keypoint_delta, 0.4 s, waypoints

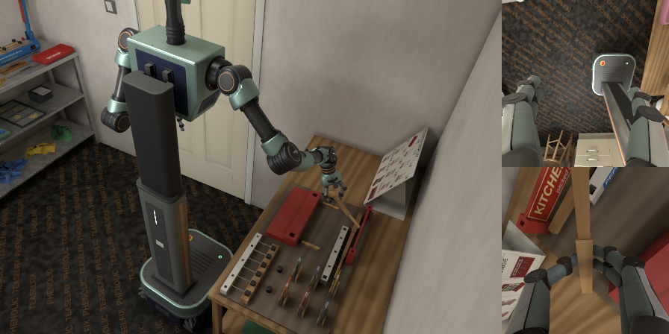R 441 1227 1198, 35 92 -20, -93 30 -22, 14, tips 0 -16 145, 12 15 146, -12 15 146. L -345 1143 1613, -4 100 2, 81 4 -58, 126, tips 0 75 145, 12 -74 147, -12 -74 147. Base. Camera 1329, 3 66 75, 100 -5 0

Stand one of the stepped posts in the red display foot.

R469495533543460472575454465t500519491i500485494m500485494 L500500500 B500500500
